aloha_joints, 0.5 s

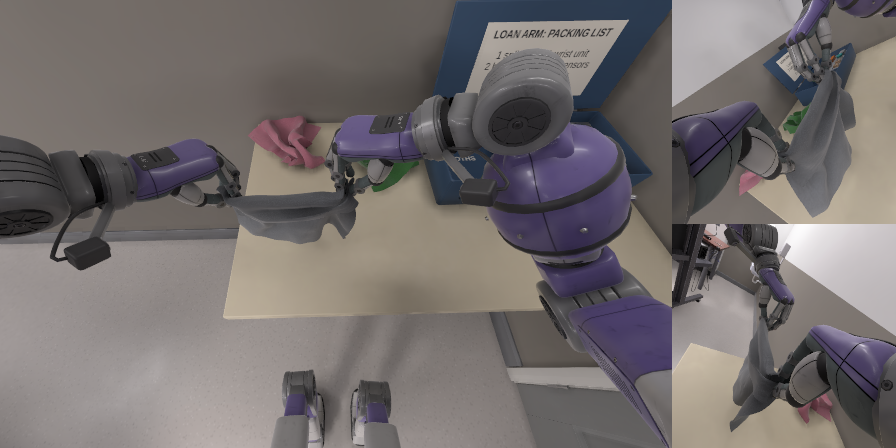R joints 56 28 -25 132 65 -84 -8, 400 -13 983, 9 24 -97, 33 91 25, 1, tips 16 35 124, 21 50 126, 6 52 126, -13 47 122. L joints 82 87 -73 141 56 -27 23, 400 168 956, 22 -22 -95, -68 66 -31, 0, tips 16 -38 125, 22 -50 126, 7 -48 125, -12 -47 122. Torso joints 422. Base. Head 0 60. Camera 160 2 1286, 50 0 -87, 0 -100 0
[1.427, 1.523, -1.268, 2.461, 0.976, -0.468, 0.404, 0.00, 0.016, -0.038, 0.125, 0.022, -0.050, 0.126, 0.007, -0.048, 0.125, -0.012, -0.047, 0.122, 0.973, 0.495, -0.436, 2.309, 1.141, -1.470, -0.148, 0.01, 0.016, 0.035, 0.124, 0.021, 0.050, 0.126, 0.006, 0.052, 0.126, -0.013, 0.047, 0.122, 0.422, 0.000, 0.000, 0.000, -0.001, 1.049]

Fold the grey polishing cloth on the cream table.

[1.427, 1.519, -1.271, 2.442, 1.006, -0.459, 0.373, 0.00, 0.019, -0.070, 0.108, 0.018, -0.029, 0.116, 0.005, -0.039, 0.120, -0.012, -0.047, 0.122, 0.983, 0.486, -0.446, 2.290, 1.136, -1.470, -0.153, 0.00, 0.018, 0.067, 0.110, 0.019, 0.031, 0.116, 0.005, 0.041, 0.120, -0.013, 0.047, 0.122, 0.422, -0.052, -0.036, 0.010, -0.001, 1.049]
